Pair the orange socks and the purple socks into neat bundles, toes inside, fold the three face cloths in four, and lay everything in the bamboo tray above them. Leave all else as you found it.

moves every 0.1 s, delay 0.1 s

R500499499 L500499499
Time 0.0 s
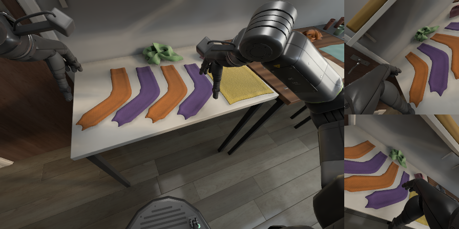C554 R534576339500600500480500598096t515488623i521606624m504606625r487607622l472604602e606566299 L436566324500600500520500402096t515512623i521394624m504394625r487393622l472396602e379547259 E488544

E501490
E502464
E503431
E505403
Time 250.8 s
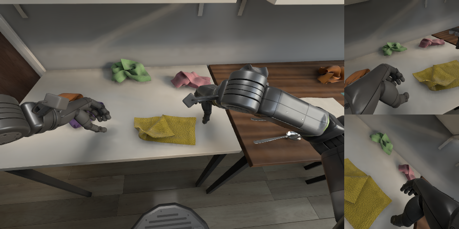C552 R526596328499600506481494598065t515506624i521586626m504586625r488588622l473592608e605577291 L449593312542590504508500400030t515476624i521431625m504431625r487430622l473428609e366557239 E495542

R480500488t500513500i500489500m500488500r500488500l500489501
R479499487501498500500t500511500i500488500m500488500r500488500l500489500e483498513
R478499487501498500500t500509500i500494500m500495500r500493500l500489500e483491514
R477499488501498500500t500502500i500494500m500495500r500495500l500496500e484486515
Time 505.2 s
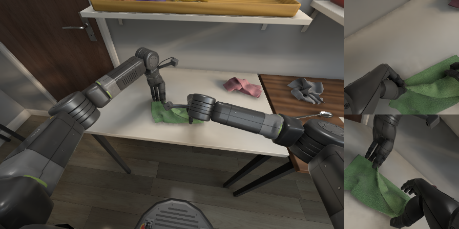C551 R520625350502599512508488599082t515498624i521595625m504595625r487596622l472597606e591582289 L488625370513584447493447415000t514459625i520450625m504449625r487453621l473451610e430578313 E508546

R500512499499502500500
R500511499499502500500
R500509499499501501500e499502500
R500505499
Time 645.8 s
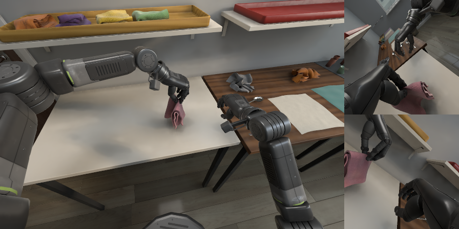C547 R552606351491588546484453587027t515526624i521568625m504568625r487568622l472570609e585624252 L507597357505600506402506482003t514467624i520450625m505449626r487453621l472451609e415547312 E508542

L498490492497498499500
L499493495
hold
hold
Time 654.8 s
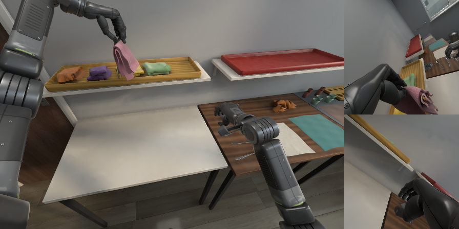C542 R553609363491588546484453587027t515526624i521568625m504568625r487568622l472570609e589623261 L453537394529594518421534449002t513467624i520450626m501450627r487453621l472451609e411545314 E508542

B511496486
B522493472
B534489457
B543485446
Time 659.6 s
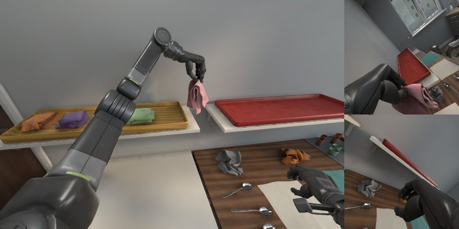C530 R606614325512588545523453585027t515526624i521568625m504568625r487568622l472570609e594627218 L530545399534594504407534488001t515466624i522449626m502451627r487453621l472451609e458552344 E534530

L498513506500501499500
L498514505
L497515503501501498500
L495516501
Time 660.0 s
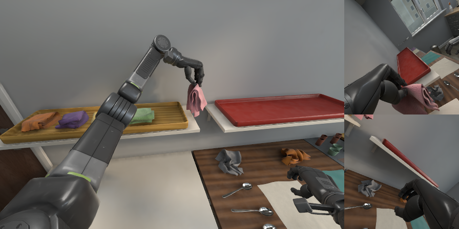C530 R606614325512588545523453585027t515526624i521568625m504568625r487568622l472570609e594627218 L530551402535594504407535489001t515466624i522449626m502451627r487453621l472451609e457555344 E534530

L493515499501501497500
L489515499500501496500
L485514499500501495500
L482512498500501495500
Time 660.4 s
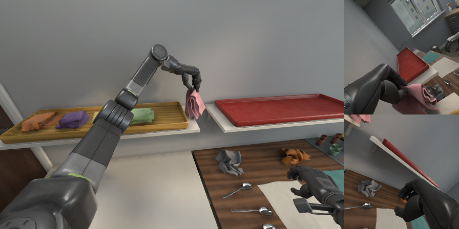C530 R606614325512588545523453585027t515526624i521568625m504568625r487568622l472570609e594627218 L526558403539592504408539490001t515466624i522449626m502451627r487453621l472451609e451562344 E534530

L481510497501502494500
L480508497501501493500
L479507496501501492500
L478506496500501492500
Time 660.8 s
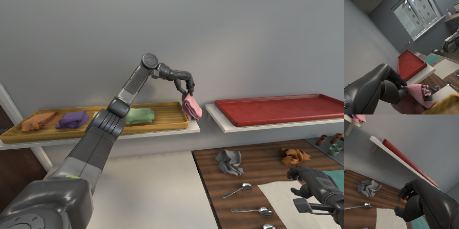C530 R606614325512588545523453585027t515526624i521568625m504568625r487568622l472570609e594627218 L519562402547588504412547492000t516466624i522449626m502451627r487453621l472451609e443570342 E534530

L478506496500501492500
L479506496500501493500
L480506496501500494500
L481505496501500495500e481507494
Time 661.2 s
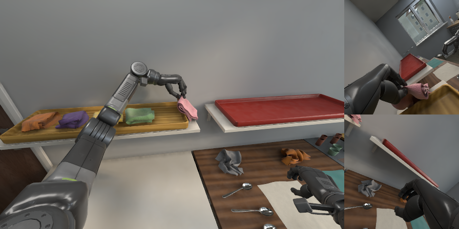C530 R606614325512588545523453585027t515526624i521568625m504568625r487568622l472570609e594627218 L511565401556583504417556494000t516465624i522449626m502451627r487453621l472451609e435576339 E534530

L482504496500500496500
L483504496500500496500
L484504496500500496500
L484504496500500496500
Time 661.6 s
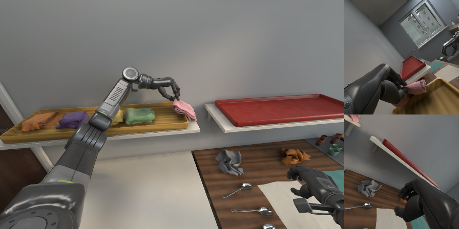C530 R606614325512588545523453585027t515526624i521568625m504568625r487568622l472570609e594627218 L504567400560580505421561494000t516465624i522449626m502451627r487453621l472451609e429579337 E534530

L486503496500500497500
L487502496500500498500
L489501496501500498500
L493501497
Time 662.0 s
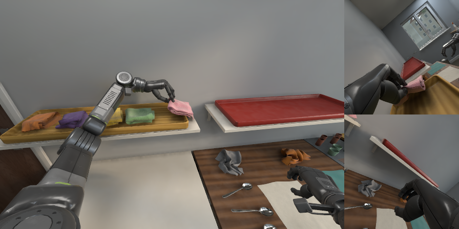C530 R606614325512588545523453585027t515526624i521568625m504568625r487568622l472570609e594627218 L499568400563577505423564494000t516465624i522449626m502451627r487453621l472451609e424581334 E534530

hold
hold
hold
hold
hold
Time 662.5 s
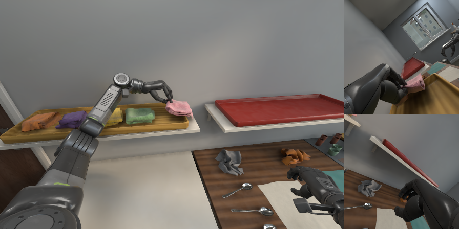C530 R606614325512588545523453585027t515526624i521568625m504568625r487568622l472570609e594627218 L497569399564577505424564494000t516465624i522449626m502451627r487453621l472451609e424581334 E534530

L501498498
hold
hold
L501499498
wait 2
L500498498
hold
Le494494499
Le489488498
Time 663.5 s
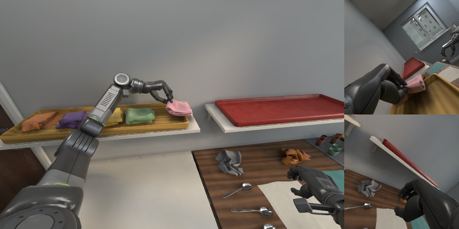C530 R606614325512588545523453585027t515526624i521568625m504568625r487568622l472570609e594627218 L498569399564577505424564494000t516465624i522449626m502451627r487453621l472451609e423580334 E534530

Le487484498
Le488483498
Le489483498
Le491483499
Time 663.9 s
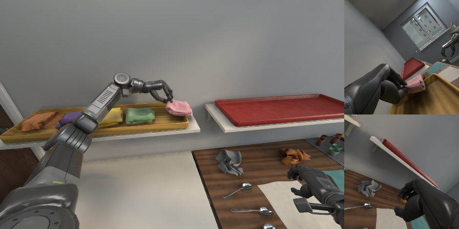C530 R606614325512588545523453585027t515526624i521568625m504568625r487568622l472570609e594627218 L498569399564577506423564494000t516465624i522449626m502451627r487453621l472451609e419574333 E534530

Le492485498
Le492485497
Le493484498
Le495486499
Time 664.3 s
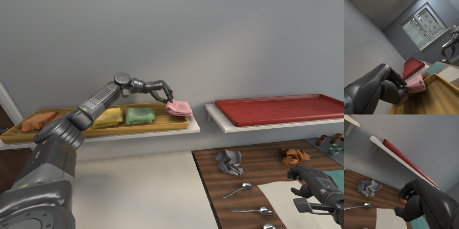C530 R607614325512588545523453585027t515526624i521568625m504568625r487568622l472570609e594627218 L498569399564577505424564494000t516465624i522449626m502451627r487453621l472451609e415568332 E534530

Le497488500
hold
hold
hold
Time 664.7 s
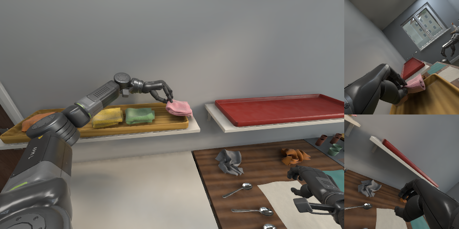C530 R607614325512588545523453585027t515526624i521568625m504568625r487568622l472570609e594627218 L498569399564577505424564494000t516465624i522449626m502451627r487453621l472451609e414565332 E534530

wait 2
L497499497
L494499497
L490499497
L489499497499500501500
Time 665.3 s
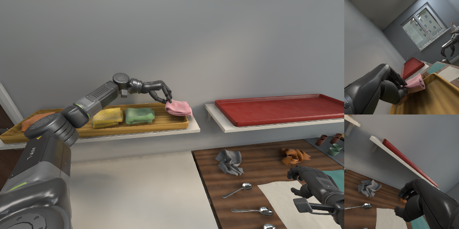C530 R606614325512588545523453585027t515526624i521568625m504568625r487568622l472570609e594627218 L496569399564577506424564494000t516465624i522449626m502451627r487453621l472451609e413565331 E534530

L488500497
L488501497
L488501497500501502500
L487502496500501503500
